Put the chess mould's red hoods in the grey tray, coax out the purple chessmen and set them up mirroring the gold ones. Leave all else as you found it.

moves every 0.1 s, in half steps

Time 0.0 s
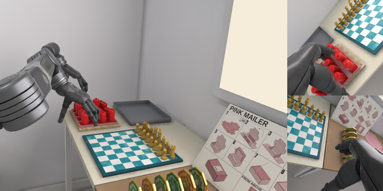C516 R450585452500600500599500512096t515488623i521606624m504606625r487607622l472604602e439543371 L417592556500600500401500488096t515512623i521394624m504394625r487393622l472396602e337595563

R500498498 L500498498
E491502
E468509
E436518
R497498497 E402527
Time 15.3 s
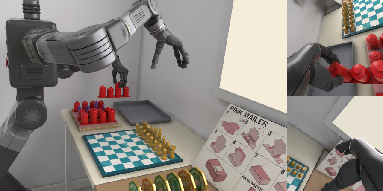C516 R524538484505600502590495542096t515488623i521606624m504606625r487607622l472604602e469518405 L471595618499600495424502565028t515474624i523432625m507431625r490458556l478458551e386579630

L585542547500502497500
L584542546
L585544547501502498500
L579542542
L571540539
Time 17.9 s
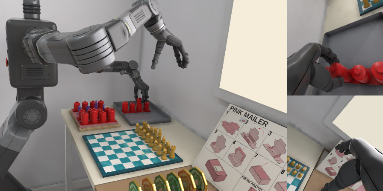C516 R524538484504600502590495542096t515488623i521606624m504606625r487607622l472604602e469518405 L502621634500600495425503566035t515478625i523428625m507428625r490458556l478458551e419566620

L487492487t500509500i500493500m500493500r500501502
L476484473501504498500t500506500i500495500m500496500r500502506l501502505
L458480459501506498500t500502500r500501504l501501504
L447480445498508499500t500499500r500500503l501502504
L437482432498508499500r500500502l500500504
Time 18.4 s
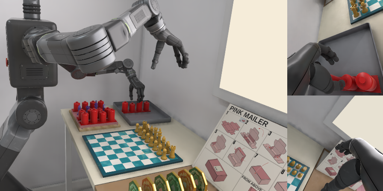C516 R524538484504600502590495542096t515488623i521606624m504606625r487607622l472604602e469518405 L493618624500600496429503570046t515484625i523423625m507423625r490459562l479461556e408576621

L433484424500508500500l500500504
L431484422500510500500r500500502l500500502
L431486422498510499500r500500502
L431486422498510499500r500500502
L431488422498512499500r500500502
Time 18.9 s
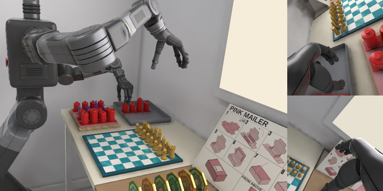C516 R524538484504600502590495542096t515488623i521606624m504606625r487607622l472604602e469518405 L476614603502600497435504576046t515484625i523423625m507423625r490460565l478461559e389586621

L431488422498512499500l500500501
L431488422497510500500
L430488424499510502500
L431490422500510500500
L431492422500510500500
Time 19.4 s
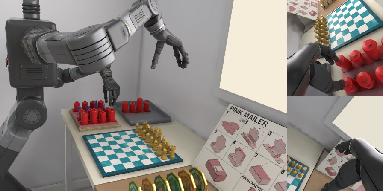C516 R524538484504600502590495542096t515488623i521606624m504606625r487607622l472604602e469518405 L458611582502600497442504582046t515484625i523423625m507423625r490460566l478461560e376591619

L433492424498510499500
L438494430498510499500
L445498438500508500500e472514480
L459502455500506500500
L471506466
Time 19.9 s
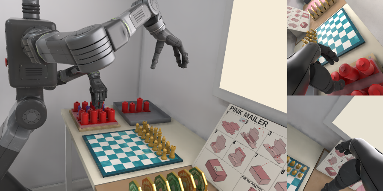C516 R524538484505600503590495542096t515488623i521606624m504606625r487607622l472604602e469518405 L444611566503600497448504586046t515484625i523423625m507423625r490460566l478461560e367594615

L484506485
L494502498499502502500
hold
hold
hold
hold
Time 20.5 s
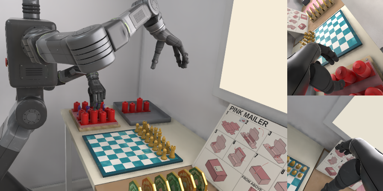C516 R524538484505600503590495542096t515488623i521606624m504606625r487607622l472604602e469518405 L443612565502600496449504586046t515484625i523423625m507423625r490460566l478461560e366594615

L500500503
hold
L502500501
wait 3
L499524502
L498546503t500497500i500503500m500503500
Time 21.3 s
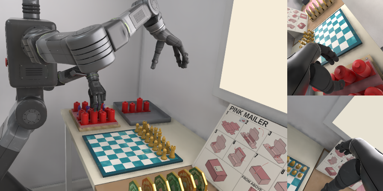C516 R524538484505600503590495542096t515488623i521606624m504606625r487607622l472604602e469518405 L443615565502600496449504586046t515484625i523423625m507423625r490460566l478461560e366595614

L498542503t500494500i500505500m500505500
L500522503i500505500m500505500
L502508501t500495500i500505500m500505500
Lt500495500i500505500m500505500
Lt500500499i500505500m500505500
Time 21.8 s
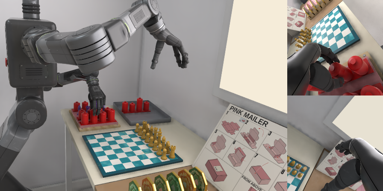C516 R524538484505600502590495542096t515488623i521606624m504606625r487607622l472604602e469518405 L443620565502600496449504586032t515478625i523431626m507431625r490460566l478461560e363595613

Li500505500m500505500
Lt500493499i500502499m500502499
Lt501480496i499507498m499507497r500500498l501499498
Lt503469491i499512496m499512495r500500497
L499498502500500497500t503467489i498514496m499514494l501500497
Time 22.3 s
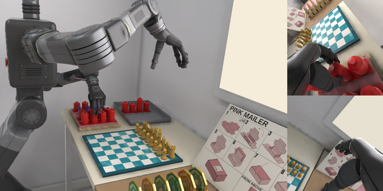C516 R524538484505600502590495542096t515488623i521606624m504606625r487607622l472604602e469518405 L443620565502600496449504586028t516476624i524433625m506433625r490459564l479460558e363595613

L499492502502500494500i498515496m499515494r500500497l501500497
L500482500503500492500r500500497
L500470500502500494500t502469489m500515494l500500498
L499460502r499500497l500500498
L499444502e525498507
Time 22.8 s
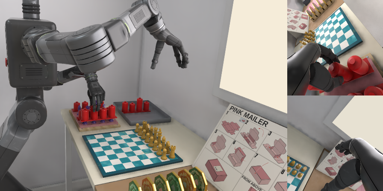C516 R524538484505600503590495542096t515488623i521606624m504606625r487607622l472604602e469518405 L443613565506600498449505586027t515475624i523433625m506433625r490460560l479460554e363594614

L500428503i498515495r500499497l500499498
L503414502
L514410508
L547446525r499499498l500499498
L580488544500502500500e564488503
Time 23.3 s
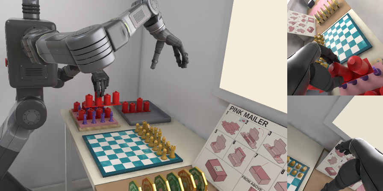C516 R524538484505600503590495542096t515488623i521606624m504606625r487607622l472604602e469518405 L450596568506600498449505586027t515475624i523433625m506433625r490458557l478459552e377591619

L597514552
L599520553500502500500r500498499
L599522553500502500500
L599522553
L597524552500502497500
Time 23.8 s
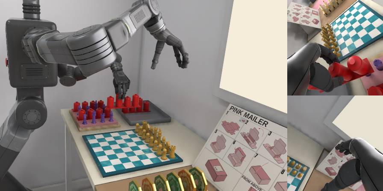C516 R524538484505600502590495542096t515488623i521606624m504606625r487607622l472604602e469518405 L476602582505600497451505587027t515475624i523433625m506433625r490457555l478459551e394587618

L597526552
L595530550501502498500
L594534549
L580538544502502497500
L568542536
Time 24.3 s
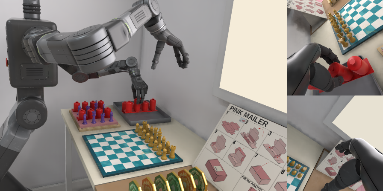C516 R525538484504600502591495542096t515488623i521606624m504606625r487607622l472604602e469518405 L500611594505600497453505588027t515475624i523433625m506433625r490457555l478459551e412579614

L544542525
L523538516
L507524508501500498500
hold
hold
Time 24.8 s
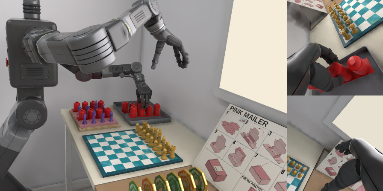C516 R524538484504600502590495542096t515488623i521606624m504606625r487607622l472604602e469518405 L505617597506600497453505588027t515475624i523433625m506433625r490457555l478459551e418576611

L499498502
L499498502
L497500500
L498518499
L497538500t502476493i499511497m500512495
L497534500t501492498i500504499m500504498
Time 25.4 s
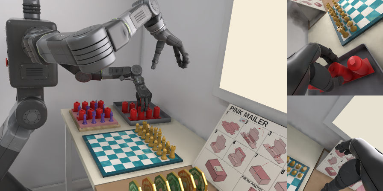C516 R525538484504600502591495542096t515488623i521606624m504606625r487607622l472604602e469518405 L505623597506600498453505588028t515476624i524433625m507433625r490457555l478459551e418577610

L497518500t500501500i500499500m500499500
Lt500501500i499499500
Lt500501500i499498500m500498500
Lt500501500i500498500m500498500
L496496502t500505500i500494500m500495500r500501501l500501501
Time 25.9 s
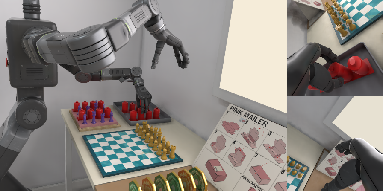C516 R524538484504600502590495542096t515488623i521606624m504606625r487607622l472604602e469518405 L505624597506600498453505588034t515479625i523430625m507429626r490457555l478459551e418578610

L492480501t500507500i500492500m500493500r500501502l501503503
L481460498500498500500t500505500i500494500r500502506l501502505
L459450493500492500500r500501504
L432454489499486502500r500501507
L407466485496482502500r500501505l500500502
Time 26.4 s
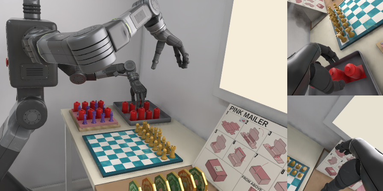C516 R525538484504600503590495542096t515488623i521606624m504606625r487607622l472604602e469518405 L495615595506600498447505585046t515484625i523423625m507423626r490459563l479461556e409581614

L391480480496480502500t500499500r500501503
L387494479498478503500r500500502l500500502
L384502479498478503500r500500501e386536509
L385506480498478503500l501500502e382528503
L387510479498480503500e382518501
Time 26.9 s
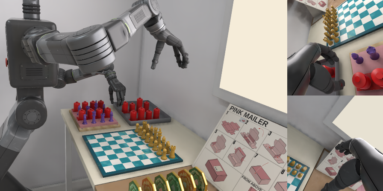C516 R524538484504600503590495542096t515488623i521606624m504606625r487607622l472604602e469518405 L465614589505600498431505572046t515484625i523423625m507423626r490460566l479461559e379591618

L398510480498482503500e392508498
L410512485499484502500
L433516490499486502500
L453518491499492502500
L475512496499496502500
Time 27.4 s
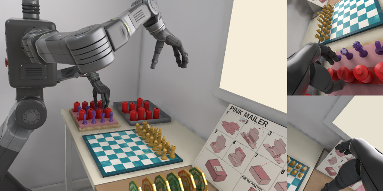C516 R524538484505600503590495542096t515488623i521606624m504606625r487607622l472604602e469518405 L447618585505600497423505564046t515484625i523423625m507423626r490460566l479461559e356592617

hold
hold
hold
L500524503
L499546502t500497500i500503500m500503500
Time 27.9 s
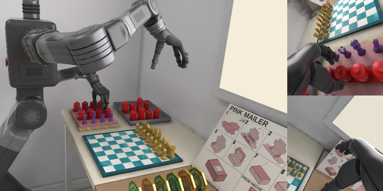C516 R524538484505600502590495542096t515488623i521606624m504606625r487607622l472604602e469518405 L446621586504600497423505563045t515483625i523423625m507423626r490460566l479461559e354592616

L499544502t500495500i500505500m500505500
L500522500t500495500i500505500m500505500
L500508500t500495500i500505500m500506500
Lt500496500i500505500m500506500
Lt500495500i500505500m500506500
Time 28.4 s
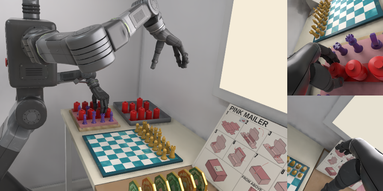C516 R524538484505600502590495542096t515488623i521606624m504606625r487607622l472604602e469518405 L446626585504600497423505563031t515477625i524431626m507431626r490460566l479461559e353593615

Lt500500499i500505500m500500499
Lt501493498i500503499m500504498
Lt502481495i499508498m499510496r500500497l500500498
Lt503472491i498512496m499514495
Lt502478494i499510497m499511496r500500497l501500497
L500492503499500504500t502478494i499511497m500511496r500500497
L500482503497500508500t502477494r500500497l501499497
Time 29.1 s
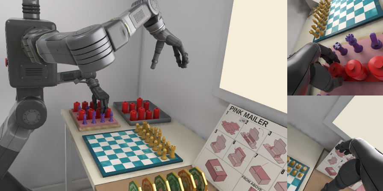C516 R524538484505600502590495542096t515488623i521606624m504606625r487607622l472604602e469518405 L446626585503600497423504563028t515475624i524432625m506432625r490460562l479461556e353593615

L502470501497500508500t502476493i498512497m500512496r500500497
L502460501t502475493r500500497l500500498
L502444501500500500500t503475492i498513496m500513495r500499497l500500498e517494511
L506434505t503473491i498514496m500514495e526494516
L538450520t503470489i498515495m499515494l500499498e553494517
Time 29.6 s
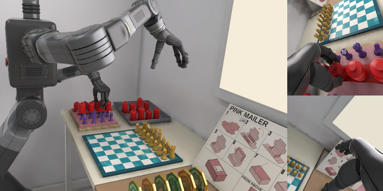C516 R524538484505600502590495542096t515488623i521606624m504606625r487607622l472604602e469518405 L447614586500600495423503563028t515475624i524432625m507432625r491459558l479460553e358591618

L573472540500502500500r499499498e580496515
L595490550l500499499e593494508
L601502553499502502500r500499499e594492503
L603504554500502500500e595486499
L600506554
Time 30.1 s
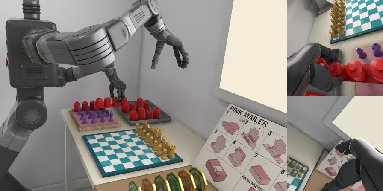C516 R524538484505600502590495542096t515488623i521606624m504606625r487607622l472604602e469518405 L470612598499600495424503565027t514474624i524432625m505432625r490458556l479459551e381589620

L600506554501502498500
L600510554
L600514551501502498500
L599520553501502498500
L588526547
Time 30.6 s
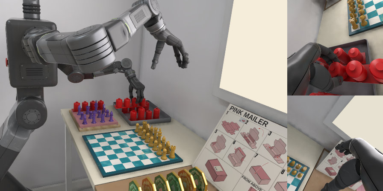C516 R524538484505600502591495542096t515488623i521606624m504606625r487607622l472604602e469518405 L497615612499600495425503566027t514474624i524432625m505432625r490458556l479459551e407579618

L573532540
L547536527501500498500
L525534517
L509522507
hold
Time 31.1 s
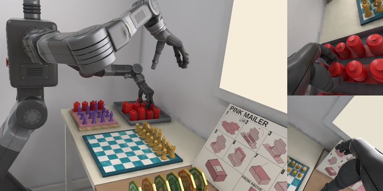C516 R525538484504600502590495542096t515488623i521606624m504606625r487607622l472604602e469518405 L509624618499600495425503566027t514474624i524432625m505432625r490458556l479459551e422570613

hold
L496498502501500498500
hold
Li498516495m500514495r499499499l500499500
L497498500
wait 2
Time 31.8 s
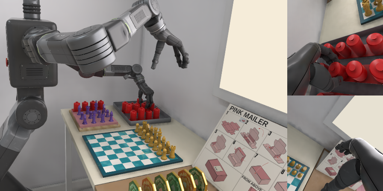C516 R525538484504600502590495542096t515488623i521606624m504606625r487607622l472604602e469518405 L509624618500600496425503566027t514474624i524432625m505432625r490457556l478458551e421571613

L496496499
hold
hold
hold
L500520500
L501538498500498500500t503478493i498513496m500511496
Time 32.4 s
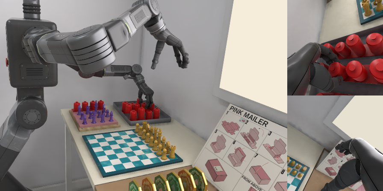C516 R524538484504600502590495542096t515488623i521606624m504606625r487607622l472604602e469518405 L509625618500600496425503566027t514474624i524432625m505432625r490457556l478458551e421571613

L502534497t501492498i499504499m500504499
L500518500t500501500i500499500m500499500
Lt500501500
Lt500501500i500498500m500498500
Lt500501500i500498500m500498500
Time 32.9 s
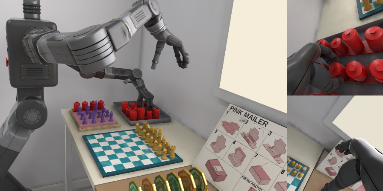C516 R525538484504600502590495542096t515488623i521606624m504606625r487607622l472604602e469518405 L510631618500600496425503566032t514477624i524430625m505430625r490457556l478458551e423571611

L497494500t500505500i500495500m500494500r500501501l500501501
L493478499t501507500i500493500m500493500r500501502l500500503
L484460500i500495500m501495500r500502506l500501504
L463448501r500501504l501503504
L440444498t500501500l501502505
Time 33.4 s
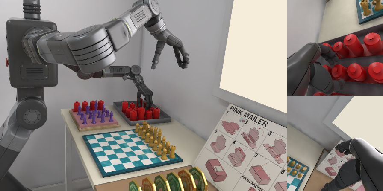C516 R525538484504600503591495542096t515488623i521606624m504606625r487607622l472604602e469518405 L506624618500600496425503566046t515484624i524423625m506423625r490459561l478460555e417574614

L415450494498498499500r500500502
L398456493
L391468492r500500502l501500502
L388474493500500500500r500500502
L388484493r500500502
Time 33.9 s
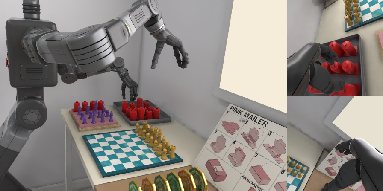C516 R524538484504600503591495542096t515488623i521606624m504606625r487607622l472604602e469518405 L481614616501600497424503565046t515484624i524423625m506423625r490459564l479461559e391584623

L388486493498498499500r500500502
L387490492
L385492493
L387494494500500500500
L387494494
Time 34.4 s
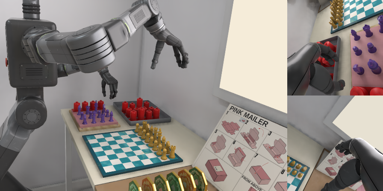C516 R524538484504600503590495542096t515488623i521606624m504606625r487607622l472604602e469518405 L452611613503600497423504564046t515484624i524423625m506423625r490459565l479461560e360584626

L388500493498498499500
L390506494e381472482
L401514493e396478471
L417522495500500500500
L443530498
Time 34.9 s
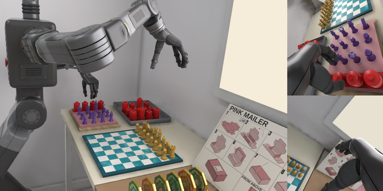C516 R524538484505600503590495542096t515488623i521606624m504606625r487607622l472604602e469518405 L425613611504600497423505563046t515484624i524423625m506423625r490459566l479461560e331578621

L467534499
L487524500
hold
hold
hold
